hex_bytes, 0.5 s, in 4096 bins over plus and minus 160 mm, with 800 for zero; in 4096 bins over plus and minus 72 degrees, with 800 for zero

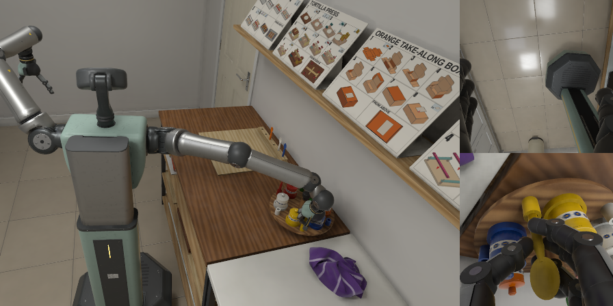R 451 993 963, 6 90 44, -91 -13 40, 7, tips 0 -11 145, 23 1 145, 0 14 147, -23 0 145. L -877 785 1474, 0 100 0, 99 0 14, 126, tips 0 76 145, 23 -74 147, 0 -74 147, -23 -74 147. Base. Camera 1104, 7 58 81, 99 -12 0

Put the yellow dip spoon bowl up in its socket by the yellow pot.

8207F6833800800800FFF8007F680F800800800800816804800800800800800800800800800000800800800800800800800800800800800800800800800
